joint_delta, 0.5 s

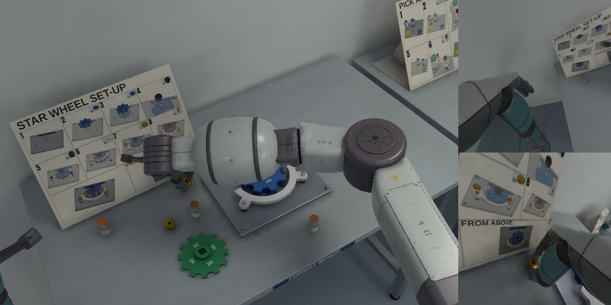R joints 134 41 -103 80 62 -94 106, 908 -362 26, 0 0 -100, 38 -93 0, 10, tips 21 36 152, 23 79 154, 9 54 85. L joints 142 43 -76 102 75 -93 57, 778 144 314, 0 1 -100, -100 -1 0, 119, tips 22 14 152, 30 -130 154, 6 -130 154. Torso joints 291. Camera 267 107 946, 49 -49 -72, -75 -66 -6

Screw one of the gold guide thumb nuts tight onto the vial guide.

R558586500594505520405490t502513497i502488496m500501494 L502499501498501499499500 T498
